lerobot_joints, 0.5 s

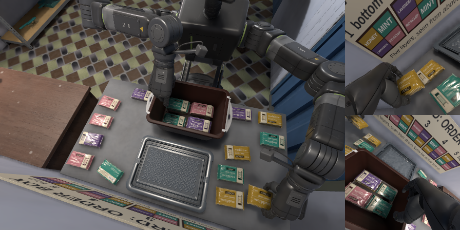R joints 143 30 -93 103 100 -91 74, 492 -74 183, -24 1 -97, 97 -2 -24, 38, tips 15 10 124, 15 83 126, 6 43 73, -10 41 65, -21 39 59. L joints 123 41 -97 62 87 -63 20, 741 313 96, 0 0 -100, -100 5 0, 33, tips 15 -13 124, 15 -80 125, 7 -43 67, -10 -40 59, -21 -41 54. Torso joints 103. Base. Camera 782 39 666, -40 -15 -90, -27 96 -4
{"right_j1.pos": 142.6, "right_j2.pos": 30.4, "right_j3.pos": -92.9, "right_j4.pos": 102.9, "right_j5.pos": 100.4, "right_j6.pos": -91.0, "right_j7.pos": 73.7, "right_grip.pos": 40, "right_thumb_x.pos": 14.6, "right_thumb_y.pos": 9.8, "right_thumb_z.pos": 124.3, "right_index_x.pos": 15.3, "right_index_y.pos": 83.1, "right_index_z.pos": 125.6, "right_middle_x.pos": 6.2, "right_middle_y.pos": 43.3, "right_middle_z.pos": 73.4, "right_ring_x.pos": -9.9, "right_ring_y.pos": 40.5, "right_ring_z.pos": 64.6, "right_little_x.pos": -21.1, "right_little_y.pos": 38.8, "right_little_z.pos": 58.9, "left_j1.pos": 123.0, "left_j2.pos": 40.5, "left_j3.pos": -97.3, "left_j4.pos": 61.8, "left_j5.pos": 86.5, "left_j6.pos": -63.0, "left_j7.pos": 20.2, "left_grip.pos": 35, "left_thumb_x.pos": 14.8, "left_thumb_y.pos": -13.5, "left_thumb_z.pos": 124.4, "left_index_x.pos": 15.0, "left_index_y.pos": -80.1, "left_index_z.pos": 125.3, "left_middle_x.pos": 6.6, "left_middle_y.pos": -43.4, "left_middle_z.pos": 67.1, "left_ring_x.pos": -9.9, "left_ring_y.pos": -39.9, "left_ring_z.pos": 59.2, "left_little_x.pos": -21.4, "left_little_y.pos": -40.6, "left_little_z.pos": 53.8, "t1.pos": 103.3, "forward.pos": 0.0, "left.pos": 0.0, "turn_left.pos": 0.0}

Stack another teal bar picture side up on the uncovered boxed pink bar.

{"right_j1.pos": 138.5, "right_j2.pos": 32.8, "right_j3.pos": -98.5, "right_j4.pos": 90.6, "right_j5.pos": 89.3, "right_j6.pos": -85.8, "right_j7.pos": 64.6, "right_grip.pos": 40, "right_thumb_x.pos": 14.6, "right_thumb_y.pos": 9.1, "right_thumb_z.pos": 124.3, "right_index_x.pos": 15.4, "right_index_y.pos": 82.9, "right_index_z.pos": 125.6, "right_middle_x.pos": 6.2, "right_middle_y.pos": 43.4, "right_middle_z.pos": 73.9, "right_ring_x.pos": -10.0, "right_ring_y.pos": 40.4, "right_ring_z.pos": 66.2, "right_little_x.pos": -21.0, "right_little_y.pos": 38.9, "right_little_z.pos": 59.6, "left_j1.pos": 132.1, "left_j2.pos": 39.1, "left_j3.pos": -99.6, "left_j4.pos": 81.9, "left_j5.pos": 83.0, "left_j6.pos": -70.7, "left_j7.pos": 43.0, "left_grip.pos": 19, "left_thumb_x.pos": 16.8, "left_thumb_y.pos": -41.1, "left_thumb_z.pos": 118.4, "left_index_x.pos": 17.6, "left_index_y.pos": -53.3, "left_index_z.pos": 119.9, "left_middle_x.pos": 6.6, "left_middle_y.pos": -43.4, "left_middle_z.pos": 63.6, "left_ring_x.pos": -9.9, "left_ring_y.pos": -41.0, "left_ring_z.pos": 57.1, "left_little_x.pos": -21.6, "left_little_y.pos": -41.9, "left_little_z.pos": 51.2, "t1.pos": 103.1, "forward.pos": 0.0, "left.pos": 0.1, "turn_left.pos": 0.0}
